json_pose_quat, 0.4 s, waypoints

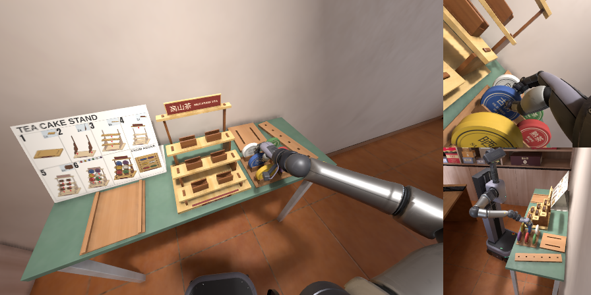R 528 -200 97, 39 11 -92, 88 24 40, 14, tips 13 26 104, 20 52 106, 5 53 105, -9 34 51. Base. Head -5 45. Camera 131 -9 560, 70 -6 -71, -9 -100 0
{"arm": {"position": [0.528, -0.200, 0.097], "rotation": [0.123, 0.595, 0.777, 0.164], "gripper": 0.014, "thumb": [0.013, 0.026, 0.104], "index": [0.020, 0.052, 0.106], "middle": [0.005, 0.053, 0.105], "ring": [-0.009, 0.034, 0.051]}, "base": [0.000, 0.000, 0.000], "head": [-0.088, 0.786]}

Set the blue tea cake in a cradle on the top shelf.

{"arm": {"position": [0.527, -0.195, 0.145], "rotation": [0.124, 0.595, 0.777, 0.164], "gripper": 0.000, "thumb": [0.014, 0.039, 0.100], "index": [0.019, 0.044, 0.103], "middle": [0.005, 0.047, 0.103], "ring": [-0.009, 0.035, 0.049]}, "head": [-0.089, 0.786]}
